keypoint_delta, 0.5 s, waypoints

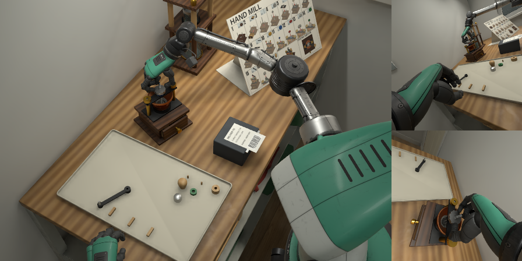R -127 989 968, 0 100 2, -94 1 -35, 19, tips 16 22 106, 17 68 108, 6 44 74, -10 40 66, -22 39 60. L -201 1036 453, 13 83 54, 20 51 -84, 16, tips 15 -32 124, 21 -62 125, 4 -62 125, -13 -63 122, -28 -65 109. Base. Camera 2004, -1 78 63, 100 1 0

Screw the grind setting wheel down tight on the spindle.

R501500501482500471519499528t501504499i500496498m500500496r500500496l501500497 L500500500500502496498497504t500500500i500500500m500499500r500499500l500501500 B500500500
